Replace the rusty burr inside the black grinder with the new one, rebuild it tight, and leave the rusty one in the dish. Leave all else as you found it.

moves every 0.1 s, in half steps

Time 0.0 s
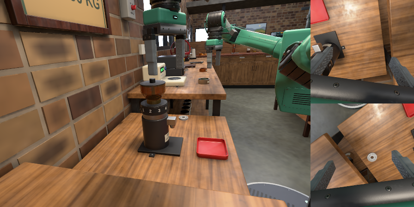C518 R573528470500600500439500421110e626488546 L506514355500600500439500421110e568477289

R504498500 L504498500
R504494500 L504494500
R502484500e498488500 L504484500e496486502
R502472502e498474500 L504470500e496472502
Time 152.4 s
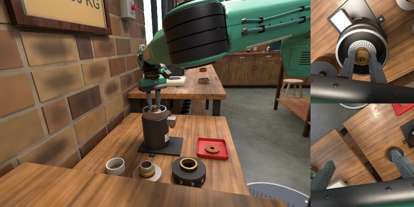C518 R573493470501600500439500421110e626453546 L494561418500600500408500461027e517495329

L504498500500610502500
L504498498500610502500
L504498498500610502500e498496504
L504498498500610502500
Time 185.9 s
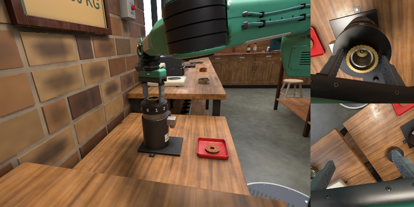C518 R573493470501600500439500421110e626453546 L494553418500600500415500552070e517492329

L504498502500388500500e498502504
L502498500500388500500
L502496500500390500500
L504498500500388500500e498500504
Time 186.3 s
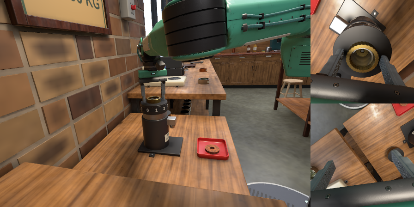C518 R573493470501600500439500421110e626453546 L494553418500600500405500470070e517492329

L504498500500388500500
L502496500502388500500
L502498500502388500500
L504498500500388500500e498500504
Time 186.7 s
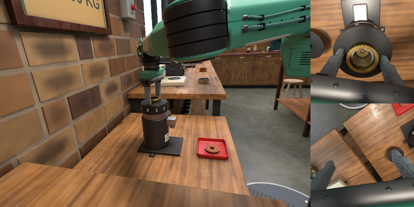C518 R573493470501600500439500421110e626453546 L494553418500600500461500408070e517493329

L504498500500390500500
L502496502500390500500
L502498500502388500500
L504498500502390500500e500502500
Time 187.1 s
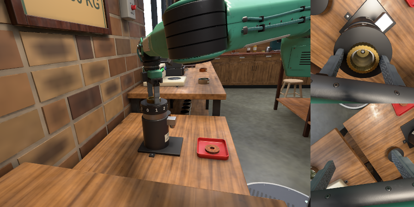C518 R573493470501600500439500421110e626453546 L494553418500600500544500410070e517494329

L504498500500414500500
L502496500500458500500
hold
hold
hold
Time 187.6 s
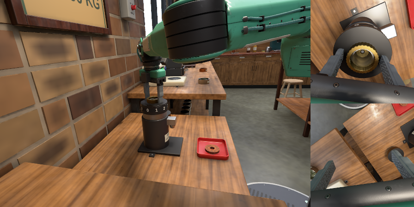C518 R573493470501600500439500421110e626453546 L494553418500600500568500426070e517494329

L504498500500502500460
L504498500500500500460
L504498502500500500460
L502498502500500500490
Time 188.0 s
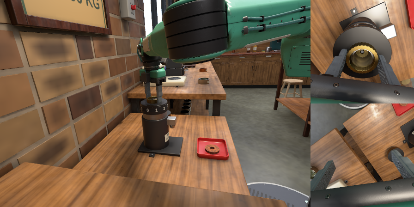C518 R573493470501600500439500421110e626453546 L494553418500600500568500426058e517494329

L502498502500526500490
L502498502500572500490
L502498502500602500500e498496502
L502498502500610502500
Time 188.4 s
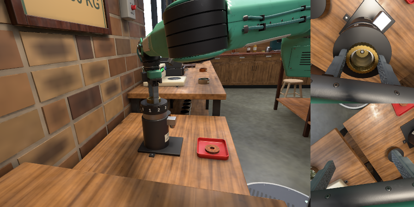C518 R573493470501600500439500421110e626453546 L494553418500600500518500402058e517493329

L502498502500612502500
L502498502500614502500
L502498502500612502500e498492502
L502498502500614502500
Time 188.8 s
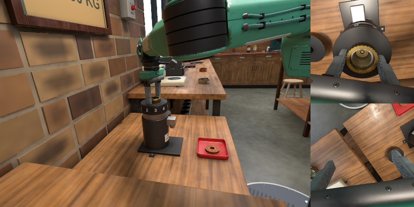C518 R573493470500600500439500421110e626453546 L494553418500600500437500423058e517492329

L502498502500614502500
L502498502500612502500
L502498502500612502500
L502498504500610502500e498496502
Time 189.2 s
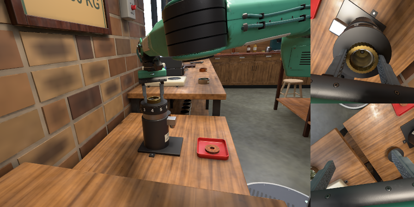C518 R573493470501600500439500421110e626453546 L494553418501600500400501497058e517492329

L504498504500612502500
L504498504502612502500
L504498504502612502500
L504498502502614502500e498494504
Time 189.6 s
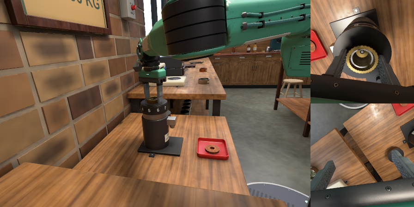C518 R573493470501600500439500421110e626453546 L494553418500600499432501574058e517492329

L504498502502612502500
L504498502502612502500
L504498502502612502500
L504498502502612500500
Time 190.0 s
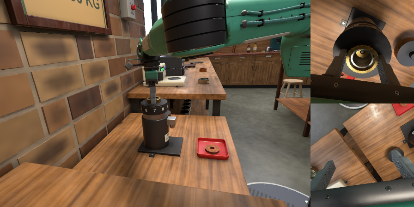C518 R573493470501600500439500421110e626453546 L494553418500600499512501599058e517491329

L504498502502612500500e498494504
L504498502502612500500
L504498502502586500500
L504498502502540500500
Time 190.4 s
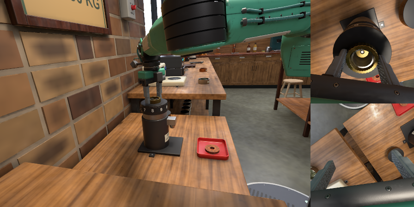C518 R573493470501600500439500421110e626453546 L494553418500600499573501569058e517490329

hold
hold
L504498502502500500512
hold
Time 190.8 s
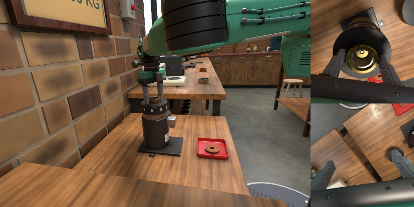C518 R573493470501600500439500421110e626453546 L494553418500600500574500567070e517490329

hold
hold
L502496498500492500500
L502496498500452500500
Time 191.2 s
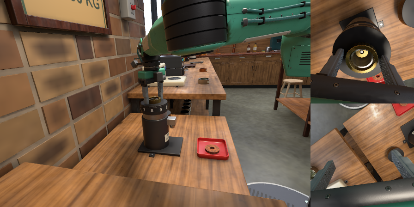C518 R573493470501600500439500421110e626453546 L494553418500600500569500573070e517490329

L504498500500410500500
L504498502500392500500e498502504
L502498502500390500500
L502496500500388500500
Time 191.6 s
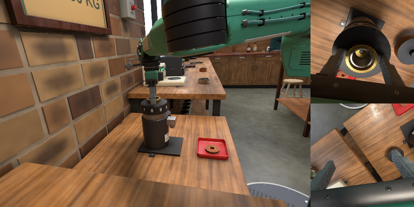C518 R573493470501600500439500421110e626453546 L494553418500600500494500600070e517491329

L504498500500388500500e498500504
L502498500500388500500
L502496500500388500500
L504498500500390500500
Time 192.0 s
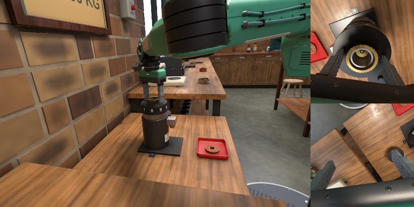C518 R573493470501600500439500421110e626453546 L494553418500600500421500561070e517491329

L504498500500388500500e498500504
L502498500500388500500
L502496502500388500500
L504498502500388500500
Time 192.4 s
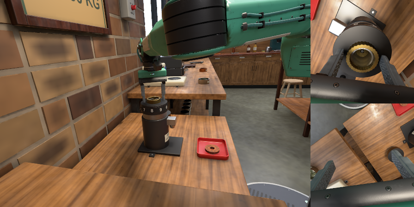C518 R573493470501600500439500421110e626453546 L494553418500600500402500480070e517492329

L504498500500388500500e498500504
L504498500502388500500
L502496500502388500500
L502498500500390500500
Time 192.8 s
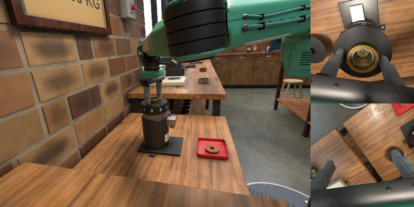C518 R573493470501600500439500421110e626453546 L494553418500600500452500413070e517493329

L502498500500390500500e498504506
L504498500500390500500
L504498500500390500500
L504498500502388500500e498500506
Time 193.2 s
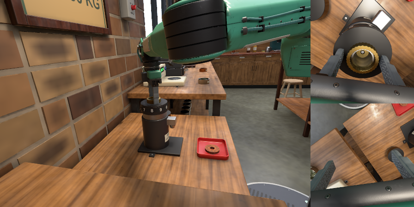C518 R573493470501600500439500421110e626453546 L494553418500600500534500406070e517494329

L502498500502396500500
L502496500500436500500
L504498500500480500500
hold
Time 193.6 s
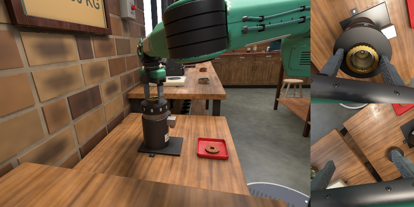C518 R573493470501600500439500421110e626453546 L494553418500600500567500426070e517494329

L502498500500500500500
L502498500500500500460
L504498500500500500460
L504496500500500500460
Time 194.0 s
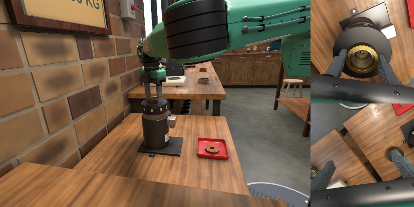C518 R573493470501600500439500421110e626453546 L494553418500600500568500426058e517494329

L502496502500500500490
L502496502500508500490
L502496502500548500490
L502496502500590502500
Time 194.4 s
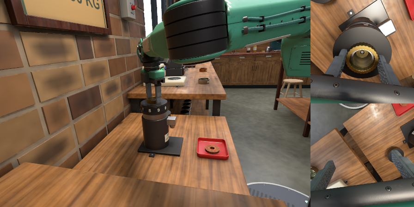C518 R573493470500600500439500421110e626453546 L494553418500600500547500412058e517494329

L502496502500608502500e498494502
L502496502500612502500
L502496502500612502500
L502496502500612502500
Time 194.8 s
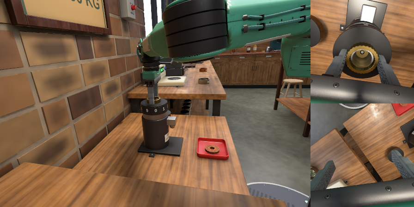C518 R573493470501600500439500421110e626453546 L494553418500600500465500406058e517493329

L502496502500614502500e498494502
L502496502500614502500
L502496502500612502500
L502496502500612502500
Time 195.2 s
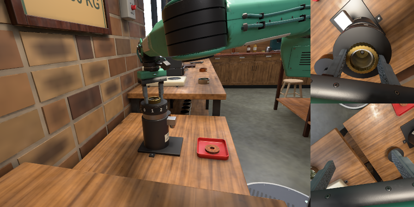C518 R573493470501600500439500421110e626453546 L494554418500600500406500466058e517492329

L502496504500612502500
L502496504500612502500e498496502
L504496504502614502500
L504496504502612502500
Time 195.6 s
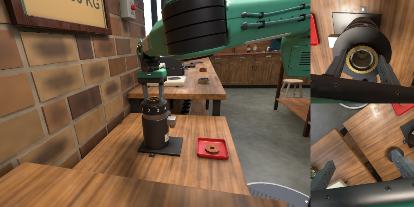C518 R573493470501600500439500421110e626453546 L494554418500600499413501549058e517492329

L504496504502612502500e498494504
L504496502502612502500
L504496502502612502500
L504496502502612500500
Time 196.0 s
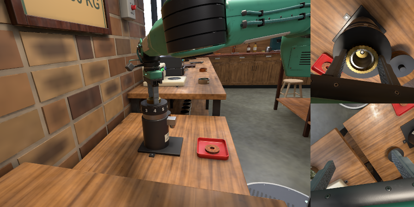C518 R573493470501600500439500421110e626453546 L494554418500600499480501598058e517491329

L504496502502612500500
L504496502502612500500e498496504
L504496502500612500500
L504496502500604500500
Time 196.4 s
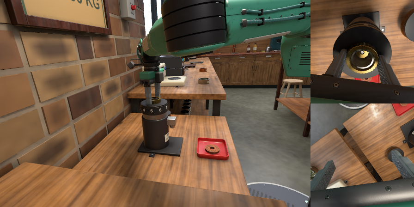C518 R573493470501600500439500421110e626453546 L494554418500600499560500580058e517491329

L504496502500564500500
L504496502500522500500
hold
hold
L504496500502500500512
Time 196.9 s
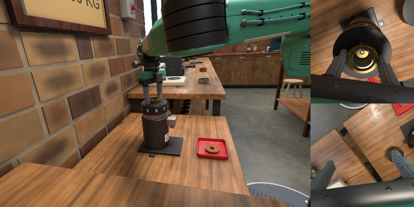C518 R573493470501600500439500421110e626453546 L494554418500600499574500567058e517491329

hold
hold
hold
L502498500500474500500
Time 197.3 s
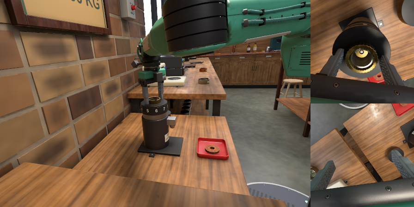C518 R573493470500600500439500421110e626453546 L494553418500600500574500567070e517491329

L502498500500428500500e498498504
L504498500500398500500
L504498500500390500500
L504498500500388500500
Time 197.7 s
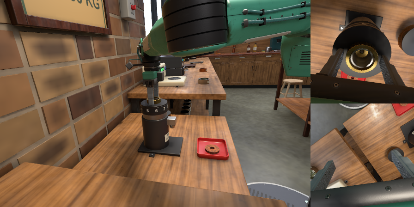C518 R573493470501600500439500421110e626453546 L494554418500600500515500599070e517491329

L502496502500390500500e496496508
L502498502500390500500
L502498500500390500500
L504498498500390498500
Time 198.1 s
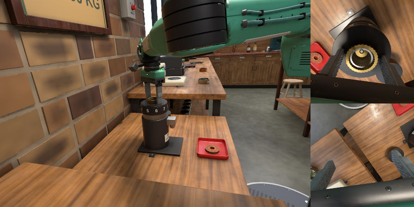C518 R573493470501600500439500421110e626453546 L494554418500600500436500577070e517491329

L502496500500388500500
L502498500500388500500e498500504
L504498502500390500500
L504498502500388500500
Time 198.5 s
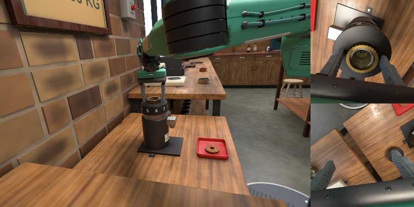C518 R573493470501600500439500421110e626453546 L494553418500600500400500501070e517492329

L504498500500388500500
L502498500502388500500e500502500
L502498500502388500500
L504496500500390500500
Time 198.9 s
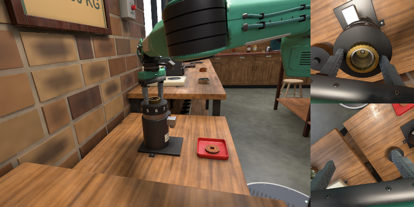C518 R573493470501600500439500421110e626453546 L494554418500600500434500425070e517493329

L504496500500390500500
L502498500500390500500e498500504
L502498500500390500500
L504496500500388500500
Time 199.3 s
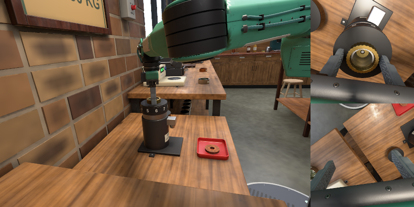C518 R573493470501600500439500421110e626453546 L494554418500600500513500401070e517493329

L504498500502388500500
L502498500502414500500e498500506
L502498500500458500500
hold
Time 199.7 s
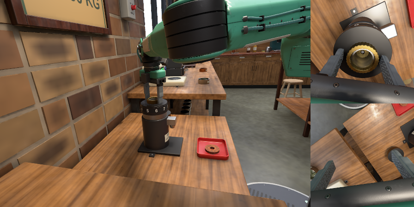C518 R573493470500600500439500421110e626453546 L494553418500600500568500426070e517493329

hold
hold
L504498500500502500460
L504496500500500500460
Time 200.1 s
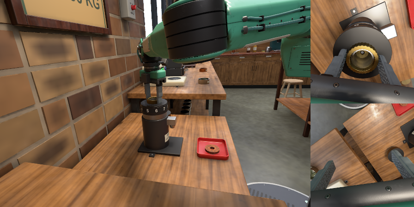C518 R573493470501600500439500421110e626453546 L494554418500600500567500426058e517494329

L502496500500500500460
L502496502500500500490
L502496502500526500490
L502496500500574500490
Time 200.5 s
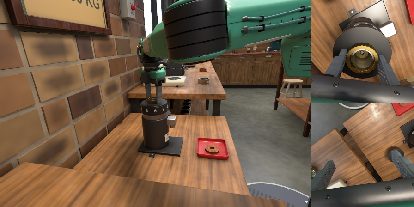C518 R573493470501600500439500421110e626453546 L494554418500600500555500416058e517494329

L502496500500604500500
L502496502500612500500e498494502
L502496502500616502500
L502496502500616502500
